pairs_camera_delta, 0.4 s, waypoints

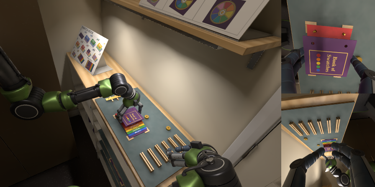R 124 209 532, -43 21 88, -84 25 -48, 15, tips 0 -16 145, 12 16 147, -12 16 147. L -56 119 803, -10 79 61, 84 -26 48, 104, tips 0 61 146, 12 -60 147, -12 -60 147. Camera 1527, 11 -79 -61

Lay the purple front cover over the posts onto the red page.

R: position x=+0 y=+0 z=+0 thumb thumb_x=+0 thumb_y=+0 thumb_z=+0 index index_x=+0 index_y=+0 index_z=+0 middle middle_x=+0 middle_y=+0 middle_z=+0 | L: position x=-4 y=-2 z=+7 grip=-15 thumb thumb_x=+0 thumb_y=-14 thumb_z=+1 index index_x=+0 index_y=+11 index_z=+1 middle middle_x=+0 middle_y=+11 middle_z=+1
